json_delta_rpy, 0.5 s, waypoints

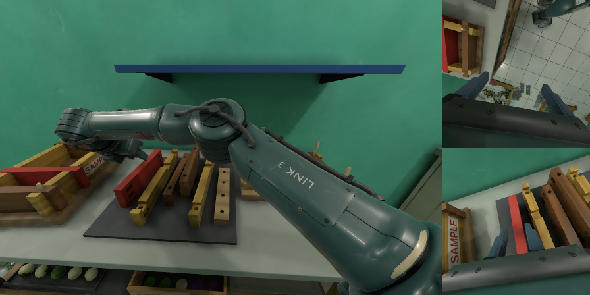R 628 46 970, 58 -33 -75, -51 -86 -1, 36. L 400 422 1156, 0 -1 -100, -94 34 0, 110. Base. Camera 113 -36 1239, 81 -34 -47, -39 -92 0

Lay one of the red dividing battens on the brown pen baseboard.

{"right": {"position": {"x": 0.4, "y": -0.9, "z": -41.0}}, "left": {"position": {"x": 0.2, "y": -0.1, "z": 0.0}}, "base": {"forward": 0.0, "left": 0.1, "turn_left": 0.0}}
